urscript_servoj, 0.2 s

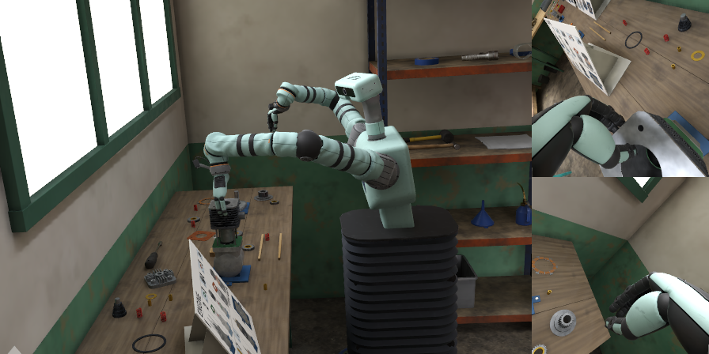R joints 115 98 -78 117 -154 137 -136, 446 -400 332, 8 -3 -100, 50 -87 7, 6, tips 13 30 104, 18 49 106, 4 49 105. L joints 121 63 -114 63 -112 119 -113, 579 366 245, -6 -34 -94, 8 -94 34, 20, tips 12 -24 104, 18 -56 106, 3 -58 106. Torso joints 227. Base. Camera 301 2204 886, 7 -96 -28, -100 -5 -7
servoj([2.0052, 1.7158, -1.3541, 2.0368, -2.6953, 2.3890, -2.3699]) # right
rq_move(235) # right
set_thumb([0.013, 0.030, 0.104]) # right
set_index([0.018, 0.049, 0.106]) # right
set_middle([0.004, 0.049, 0.105]) # right
servoj([2.1168, 1.1014, -1.9893, 1.0978, -1.9496, 2.0783, -1.9665]) # left
rq_move(190) # left
set_thumb([0.012, -0.024, 0.104]) # left
set_index([0.018, -0.056, 0.106]) # left
set_middle([0.003, -0.058, 0.106]) # left
set_torso([0.227])
set_base([0.000, 0.000, 0.0000])

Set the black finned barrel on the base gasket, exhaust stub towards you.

servoj([2.0031, 1.7203, -1.3531, 2.0397, -2.6927, 2.3853, -2.3679]) # right
rq_move(233) # right
servoj([2.0876, 1.1173, -1.9674, 1.1261, -1.9365, 2.0458, -1.9285]) # left
rq_move(239) # left
set_thumb([0.016, -0.058, 0.088]) # left
set_index([0.017, -0.030, 0.094]) # left
set_middle([0.004, -0.043, 0.100]) # left
